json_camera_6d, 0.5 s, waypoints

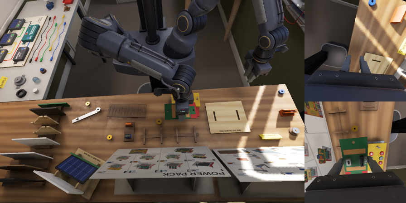R 121 37 729, 11 48 87, -1 -87 49, 75. L 447 -114 787, 11 49 87, 17 85 -50, 27. Base. Camera 1659, -11 -49 -87
{"right": {"position": [0.121, 0.037, 0.729], "rotation": [-0.994, 0.058, 0.092, -0.005, -0.873, 0.488], "gripper": 0.075}, "left": {"position": [0.447, -0.114, 0.787], "rotation": [0.980, -0.198, -0.013, 0.166, 0.850, -0.501], "gripper": 0.027}, "base": [0.000, 0.000, 0.000]}

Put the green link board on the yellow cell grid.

{"right": {"position": [0.208, -0.035, 0.785], "rotation": [-0.993, 0.027, 0.115, 0.033, -0.874, 0.485], "gripper": 0.065}, "left": {"position": [0.447, -0.114, 0.787], "rotation": [0.980, -0.199, -0.013, 0.165, 0.849, -0.501], "gripper": 0.027}, "base": [0.000, 0.000, 0.000]}
